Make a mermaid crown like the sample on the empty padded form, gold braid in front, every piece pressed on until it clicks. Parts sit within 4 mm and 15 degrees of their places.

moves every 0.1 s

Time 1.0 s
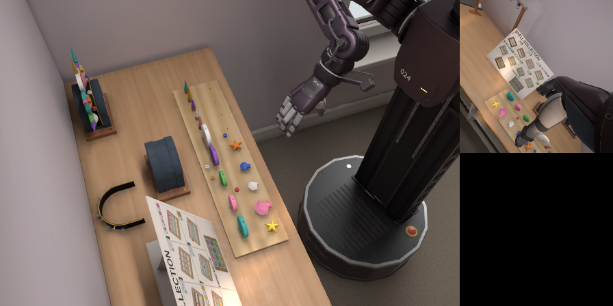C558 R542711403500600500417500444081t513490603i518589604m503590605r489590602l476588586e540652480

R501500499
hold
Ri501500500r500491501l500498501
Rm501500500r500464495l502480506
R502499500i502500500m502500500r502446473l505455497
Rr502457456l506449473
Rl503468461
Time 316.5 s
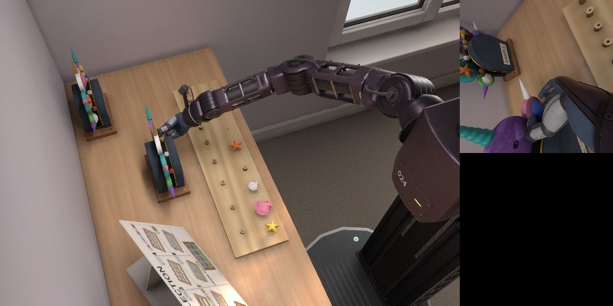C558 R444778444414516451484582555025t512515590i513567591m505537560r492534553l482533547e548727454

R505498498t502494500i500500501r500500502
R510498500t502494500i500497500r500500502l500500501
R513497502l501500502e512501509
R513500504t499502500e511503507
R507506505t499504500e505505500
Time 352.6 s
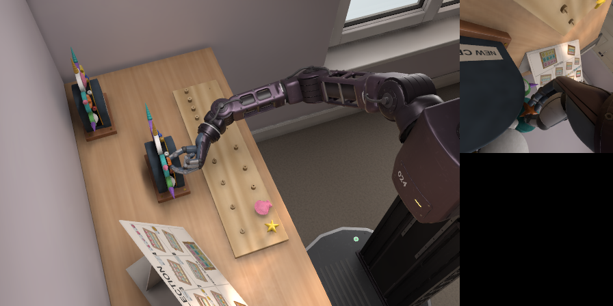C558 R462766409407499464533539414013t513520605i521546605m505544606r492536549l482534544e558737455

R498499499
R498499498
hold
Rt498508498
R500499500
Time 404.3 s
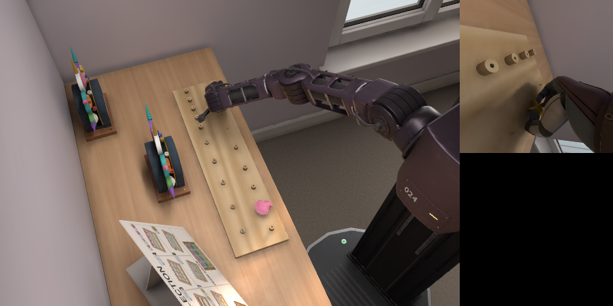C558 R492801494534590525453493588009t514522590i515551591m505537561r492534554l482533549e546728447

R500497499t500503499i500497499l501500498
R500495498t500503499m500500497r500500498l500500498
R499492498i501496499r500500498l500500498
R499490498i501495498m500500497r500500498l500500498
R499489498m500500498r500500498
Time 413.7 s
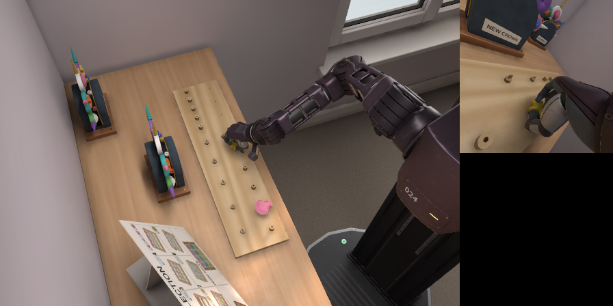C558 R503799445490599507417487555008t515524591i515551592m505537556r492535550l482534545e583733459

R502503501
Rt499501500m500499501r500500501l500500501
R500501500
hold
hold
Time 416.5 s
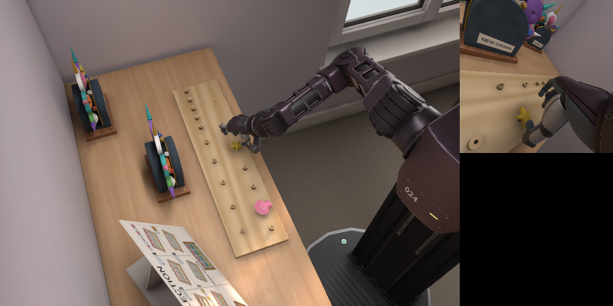C558 R504790446490599507417487555034t512507593i513572594m505536562r492534556l482533550e584728462

Rt501491510i503511510m499512529
Rt502486509i504514508m499537539
Rt500487505i505509504m501549531
Rt499491501i504503501m501541513
Ri503502500m501522502
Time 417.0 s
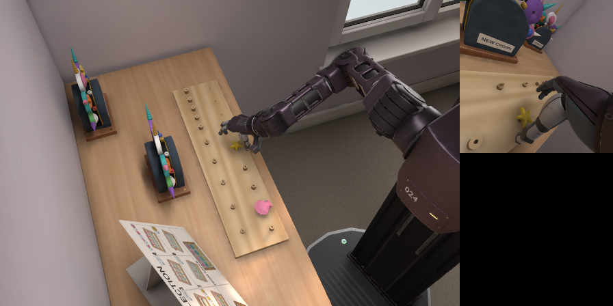C558 R504790446490599507417487555081t513491603i518587604m505581606r492534556l482533550e584728462

hold
Rm500503500
hold
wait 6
R498496504498501499500t500515501i500487501m500489500
R496492509496502498500t500517501i500485501m500488500e501497502
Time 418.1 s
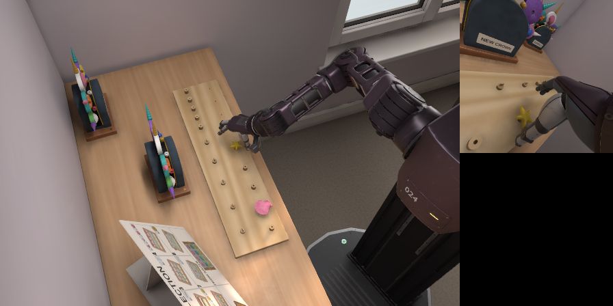C558 R503789447490599506418489556081t513493604i520586605m505587605r492534556l482533550e584727462

R495491512493505496500i500487500m500488500e501499501
R496492512491509495500t500511500i500489500m500488500e497499501
R499491504494512495500i500495500m500489500e493499500
R503491495498514496500i500495500m500495500e489498500
R504495490502512498500i500499500e488500499
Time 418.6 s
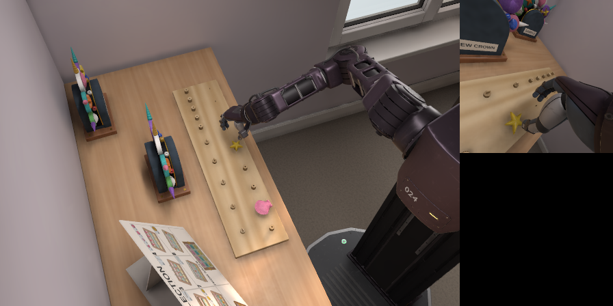C558 R503785450498600496428501570045t513511605i520569605m505569605r492534556l482533550e582726462

R504501490505509499500t500506500i500497500m500499500r500500499l500500499
R503504493504506500500t500499500i500499500m500499500r499500500l499500500
R501505496503503500500t500504500i500497500m500497500r500500499l500500499
R501504498t500498500i500499500r500500501l500500501
hold
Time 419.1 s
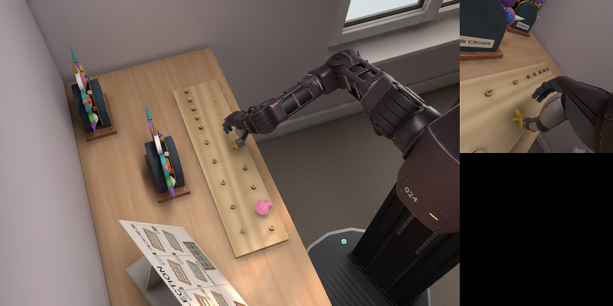C558 R504786447499600502435497576040t513514605i520566605m505567605r492534555l482533550e579729461

R500500499500501500500i500501500
R500500499
Rr500500499
hold
R500500499
R500506500500502500500
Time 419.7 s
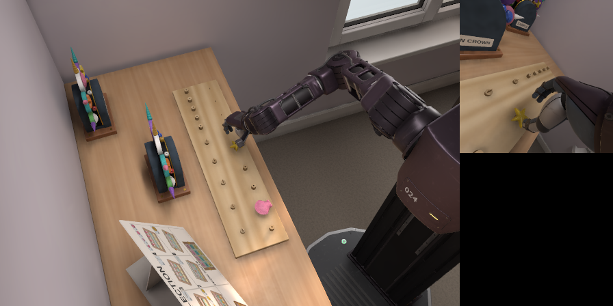C558 R504787447499600502436497577042t513512605i520567605m505567605r492534555l482533551e579729461

R500512500500504500500
R501515500
R500515499
R500513499
R500509499
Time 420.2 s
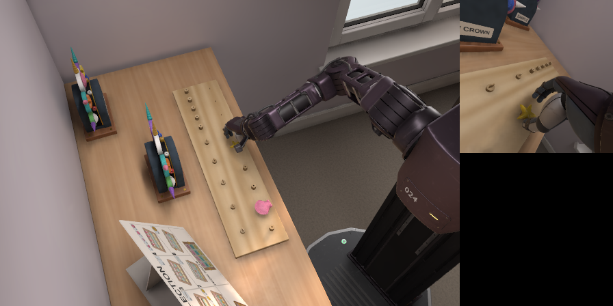C558 R504793448499600502439497579042t513512605i520567605m505567605r492534555l482533551e578733458

R500505499
R500503499
hold
hold
hold
R501500498
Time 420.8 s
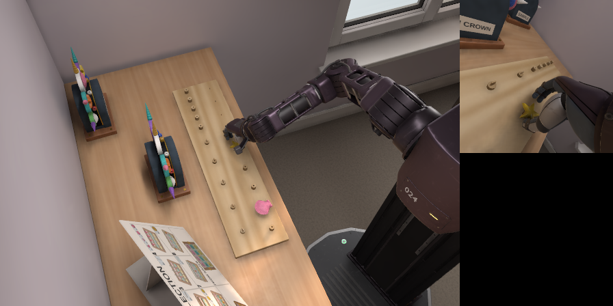C558 R504796448499600502439497579042t513512605i520567605m505567605r492534555l482533551e578734458

hold
hold
R500500499
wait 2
Rt500505500i500495500m500495500
hold
Rt500505500i500495500m500495500
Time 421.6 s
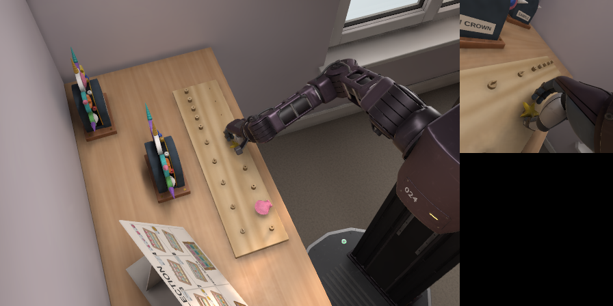C558 R504796447499600502439497579034t513516605i520563605m505562605r492534555l482533551e578734457

Rt500504500i500495500m500495500
Rt500504500i500495500m500495500
Rt500504500i500495500m500495500
Rt500499500i500495500m500495500
Rt500499500i500495500m500495500
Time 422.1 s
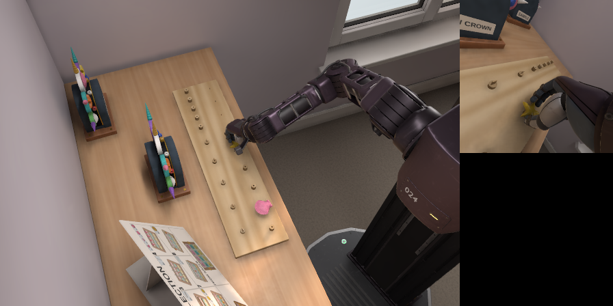C558 R504796447499600502439497579025t513518605i520555605m505555606r492534555l482533551e578734457

Ri500494500m500495500
Ri500494500m500494500
Ri500494500m500494500
Ri500494500m500494500
Ri500493500m500494500
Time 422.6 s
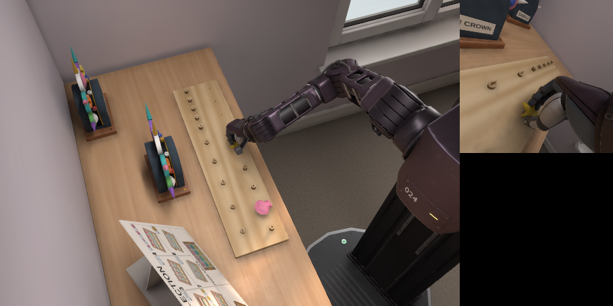C558 R504796447499600502439497579018t512517605i520548606m505547606r492534555l482533551e578734457

Rt500504499
Rt500508499i499497498m500497498l500500499
Rt501513498i498496497m500496497r500500498l501500498
Rm500496497
R500498499t501513498i499494498m500494498r500500497l501500498
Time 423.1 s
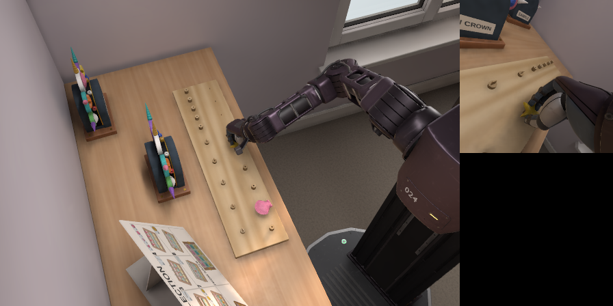C558 R504796447499600502439497579015t513519605i520546605m505546606r492534554l482533549e578734457

R500496499l501500498
R500494499t501512497r500500498e498494503
R500492499m499494497r500500498l500500498
R500490499
R500489499499500500500r500500498l500500498
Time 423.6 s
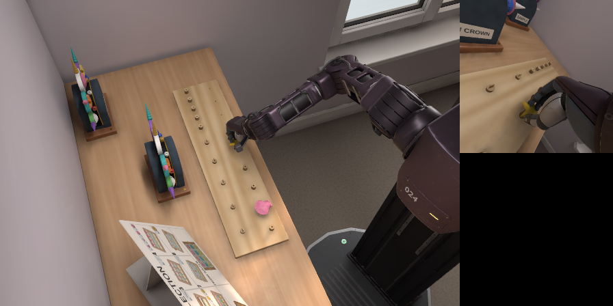C558 R504792447499600502439498579013t513520605i521546606m505546606r492533551l482533546e578732459

R500491500496502504500
R499493501493503508500i498494498r500500498l500500498
R497493502491504511500
R495492502490505513500
R493491503489505513500
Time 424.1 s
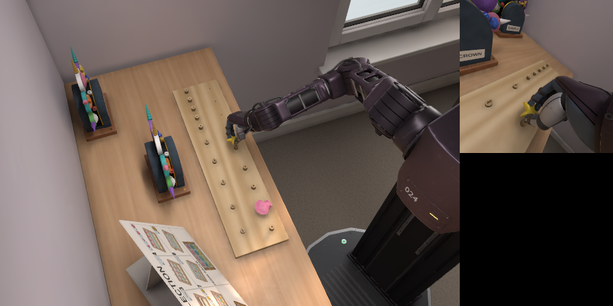C558 R502788448484598490444499583013t513520605i521546606m505546606r492533549l482533544e585733458

R491490504488505513500r500501499l500501499e514505497
R489490504488506514500e512506496
R488491503488506514500
R487491503489506514500
R487490503489506513500r499501499l500501500
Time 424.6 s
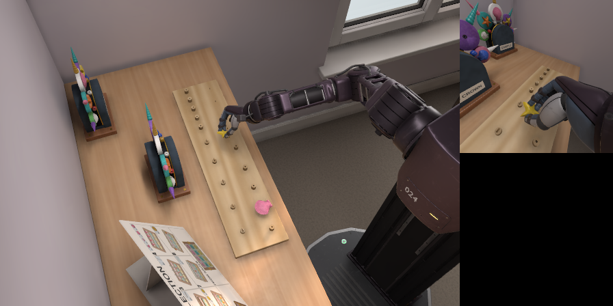C558 R496783450458587472452505588013t513520605i521546606m505546606r492534548l482534543e592737455

R486490503488505513500
R485491502488505513500
R484491502489506513500
R483491501489507513500e496512490
R482491500488506513500
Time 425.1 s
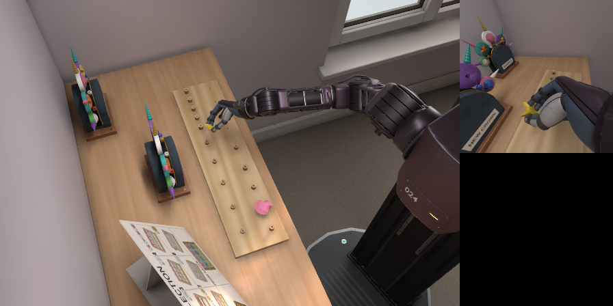C558 R487777451436566461459514590013t513520605i521546606m505546606r491535547l482535543e592743450

R482491500488506513500
R481490499489507513500
R480491498489507513500t500511497r500501500
R480492496488507513500
R478491495488507513500
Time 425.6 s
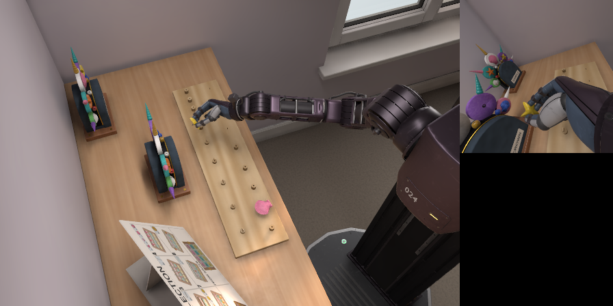C558 R476772451419540458465525590013t512520604i521546606m505546606r491536547l482535543e587752442

R477491494489507512500
R476492492489508512500
R474493489489509512500
R473493486490509512500
R475495485492508510500
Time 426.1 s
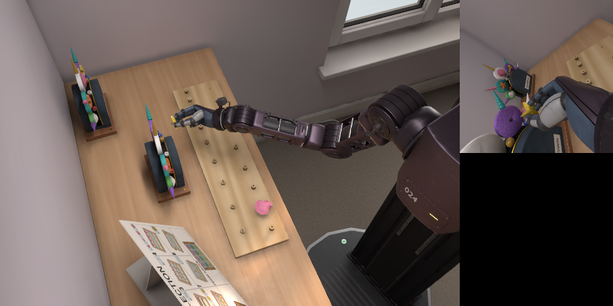C558 R460767446406509467472538588013t512520604i521546606m505546606r491536547l482535543e574761424

R480497485494507507500
R485498488496505504500
R490499492498504503500
R495500497
hold
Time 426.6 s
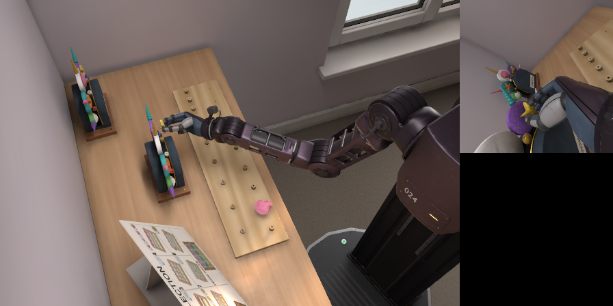C558 R454766442404502473476541588013t512520604i521546606m505546606r491536547l482535543e565763411

R500499499
Rt500511498i498493497
hold
hold
R498499496500503498500e495499493
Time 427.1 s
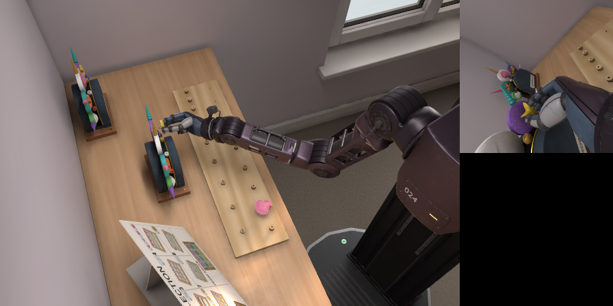C558 R454766442404502474477541588013t511520605i520545605m505545606r491536547l482535543e565763411

R495498494500506496500e489499483
R495498494e489499484
R496499496e493499493
R497500498
R497499499
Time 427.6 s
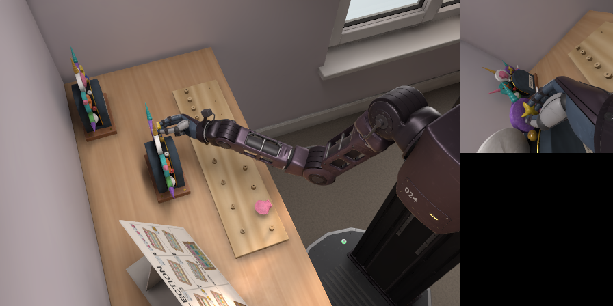C558 R451766440403505478482541589013t511520605i520545605m505545606r491536547l482535543e561762406

R497499498
R498499498
Rt502512498
hold
hold
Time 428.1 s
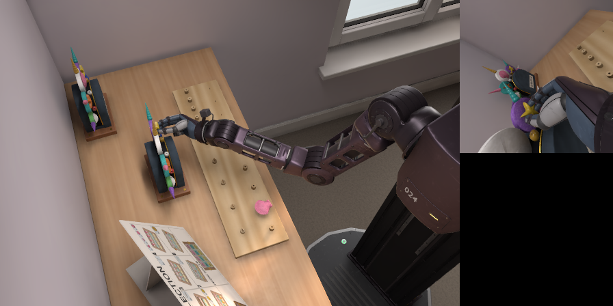C558 R450766440403505478482541589013t512520605i520545605m505545606r491536547l482535543e560762405

R498499498
R497499498
R497499498
hold
R496500498
hold
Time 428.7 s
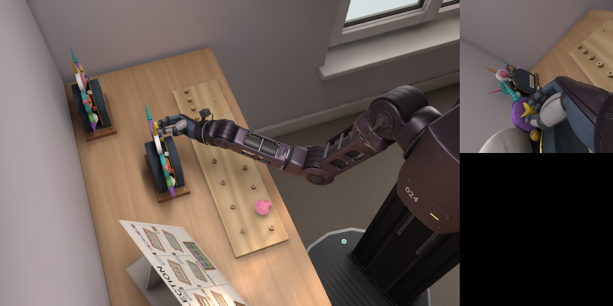C558 R450766440403505478482541589013t512520605i520545605m505546606r491536547l482535543e560762405

hold
R496500498500499499500
R495500497500497498500
R495499497501497498500
R494499497501498498500
